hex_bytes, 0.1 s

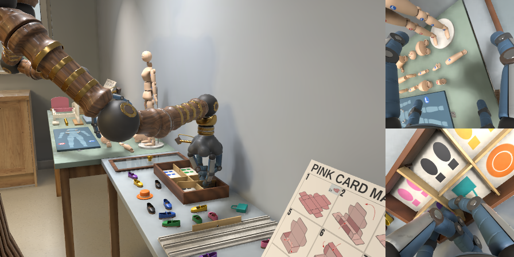R 44 464 1252, -2 100 -1, 92 2 38, 0, tips 0 34 114, 9 0 177, 0 -8 139, -9 0 177. L -385 320 1734, 38 78 49, 70 10 -70, 195, tips 0 110 179, 110 0 179, 0 -110 179, -110 0 179. Base. Camera 500, 0 21 98, 100 0 0

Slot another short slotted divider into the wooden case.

800800800800800800FFF80080080D88A802840800800800777806840800800800800800800000800800800800800800800800800800800800800800800
